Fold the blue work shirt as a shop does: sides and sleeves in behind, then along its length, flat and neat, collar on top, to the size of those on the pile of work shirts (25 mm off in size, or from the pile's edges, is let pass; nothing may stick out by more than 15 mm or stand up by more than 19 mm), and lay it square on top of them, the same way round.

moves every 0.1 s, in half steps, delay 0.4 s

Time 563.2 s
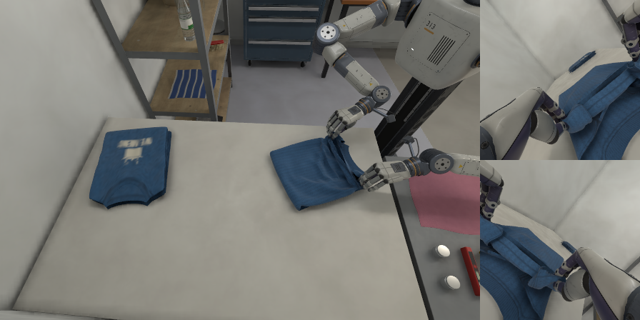C558 R591699399453585475425447460000t513537624i522550625m505552626r487547622l472549610e585647485 L607698347448585492584553512000t515465623i521452625m505454625r487453621l472451609e734668340

hold
hold
hold
Rt506535482i497479489m499488493r500502500l500501500 Lt504468485i497520490m500508495r500498500l500498501
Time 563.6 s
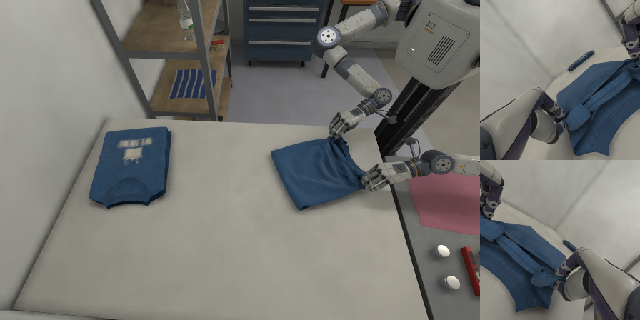C558 R594702400453585475425447460000t513537624i522550625m505552626r487547622l472549610e586650484 L610702348448585493584553512000t515465623i521452625m505454625r487453621l472451609e737669341

Rt504518493i498494497m499499497r500510501l497509501 Lt502482493i499505496m499497498r500491501l499492501
Rt502496500i499512500m500512500r500515501l499516501 Lt500503500i500485501m498483500r500484501l499482501
Rt502486501i500519500m501515500r500523501l499519500 Lt499512501i499484500m499480500r500484500l500480500
Rt502483501i500519499m501516500r500515500l502514499 Lt500515502i500480500m499482500r501490499l501488499
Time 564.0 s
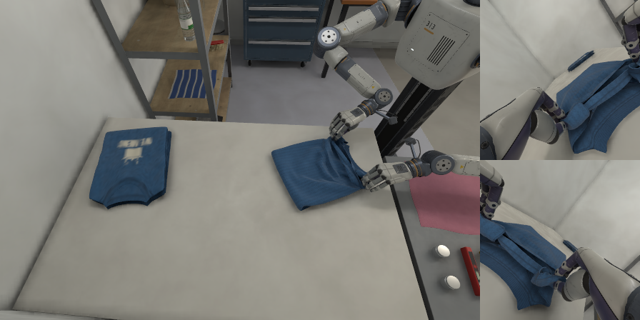C558 R595702400453585475425447460000t513537624i522550625m504552626r487547622l472549610e586650483 L611702348447585493584553512000t515465623i521452625m505454625r487453621l472451609e738669342

Rt501488501i500511500r500508499 Li500488500r500491500l501493499
Rt500496500i500503500m501504500l502503499 Lt500503500i500495500m500497500r500494500
Ri500499500 Lm500500501l501498500
Rt500501500m500499500 Lt500499500i500501500
